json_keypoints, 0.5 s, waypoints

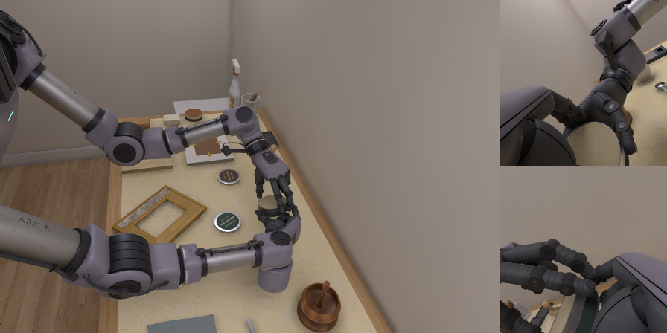R 624 27 897, -17 96 -20, 98 17 -6, 49, tips 15 4 125, 24 91 126, 5 45 63, -12 43 56, -28 40 51. L 621 40 918, 9 -34 -94, -34 88 -35, 96, tips 15 11 123, 26 -105 124, 5 -105 125, -11 -40 66, -27 -38 59. Base. Camera 351 -598 1585, 23 75 -62, 96 -26 5
{"right": {"points": [645.0, -88.6, 920.5, 590.1, 21.5, 899.2, 658.1, 32.9, 894.8], "thumb": [15.0, 3.7, 124.6], "index": [24.5, 90.7, 125.9], "middle": [5.0, 44.7, 63.0], "ring": [-11.8, 42.8, 56.0], "little": [-27.8, 40.3, 51.1]}, "left": {"points": [610.4, 80.5, 1030.9, 602.0, 90.9, 898.3, 641.0, -10.7, 938.6], "thumb": [14.9, 11.2, 123.3], "index": [25.9, -104.7, 124.5], "middle": [5.0, -105.2, 124.9], "ring": [-11.3, -40.0, 66.0], "little": [-27.1, -37.9, 59.4]}, "base": [0.0, 0.0, 0.000]}

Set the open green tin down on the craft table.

{"right": {"points": [645.3, -88.7, 921.1, 597.8, 22.7, 899.3, 651.0, 31.6, 895.9], "thumb": [20.1, 37.9, 120.5], "index": [21.5, 58.9, 122.1], "middle": [5.0, 44.8, 63.0], "ring": [-11.6, 42.4, 56.0], "little": [-27.4, 39.5, 51.0]}, "left": {"points": [610.3, 80.0, 1030.7, 604.8, 84.4, 900.7, 638.7, -4.4, 935.7], "thumb": [15.0, 1.0, 124.6], "index": [24.5, -91.5, 125.7], "middle": [5.0, -93.8, 125.9], "ring": [-11.3, -39.9, 66.0], "little": [-27.4, -38.0, 58.9]}, "base": [0.0, 0.2, 0.000]}
